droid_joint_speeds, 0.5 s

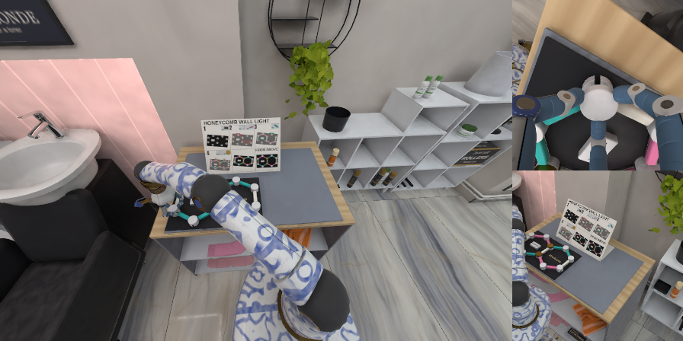R joints -46 65 14 49 -14 68 58, 449 497 59, 0 0 -100, 100 0 0, 34, tips 0 -24 145, 23 13 146, -21 13 146. Torso joints 505. Base. Head -4 47. Camera 19 146 749, 68 -5 -73, -7 -100 0

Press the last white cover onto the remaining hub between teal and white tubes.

[0.00, 0.02, -0.01, 0.04, 0.00, -0.05, 0.00, 0.87, 0.000, 0.000, 0.000, -0.001, 0.003, 0.000, -0.001, -0.002, 0.002, 0.000, 0.000, 0.000, 0.000, 0.00, 0.00]
